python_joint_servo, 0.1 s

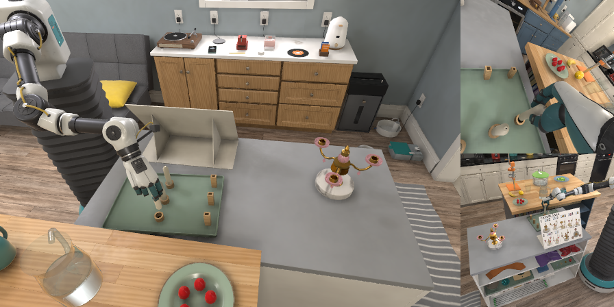R joints 7 61 68 30 -63 56, 375 -742 138, 0 0 -100, 40 -92 0, 12, tips 15 34 124, 24 60 125, 7 61 125, -10 42 56, -22 42 51. Torso joints 462. Base. Camera 491 -1331 798, 17 72 -68, 97 -26 -3
arm.servo_j([0.126, 1.065, 1.187, 0.526, -1.096, 0.971])
arm.gripper.move(0.012)
arm.move_thumb(0.015, 0.034, 0.124)
arm.move_index(0.024, 0.060, 0.125)
arm.move_middle(0.007, 0.061, 0.125)
arm.move_ring(-0.010, 0.042, 0.056)
arm.move_little(-0.022, 0.042, 0.051)
torso.move(0.462)
base.move(0.000, 0.000, 0.000)

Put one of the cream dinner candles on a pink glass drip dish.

arm.servo_j([0.238, 1.045, 1.249, 0.483, -1.241, 0.951])
arm.gripper.move(0.000)
arm.move_thumb(0.017, 0.050, 0.119)
arm.move_index(0.022, 0.052, 0.123)
arm.move_middle(0.006, 0.054, 0.122)
arm.move_ring(-0.010, 0.044, 0.055)
arm.move_little(-0.021, 0.042, 0.051)
